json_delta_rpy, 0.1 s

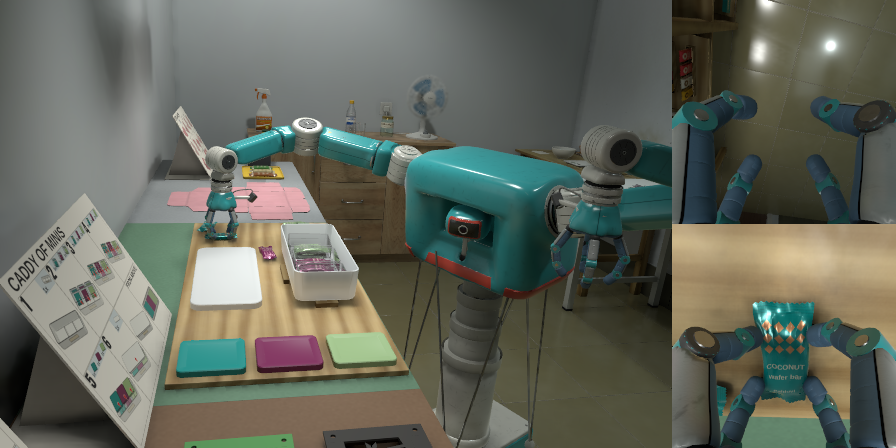R 539 -518 811, 1 -1 -100, 93 36 0, 47, tips 0 -29 122, 31 0 123, 0 31 123, -31 0 123. L 335 443 990, 0 0 -100, -85 -52 0, 57, tips 0 35 123, 35 0 123, 0 -35 123, -35 0 123. Base. Camera 1208 865 1323, -59 -75 -30, -80 60 5

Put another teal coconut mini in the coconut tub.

{"right": {"position": {"x": -0.1, "y": 1.0, "z": 12.0}, "grip": 0.25}}
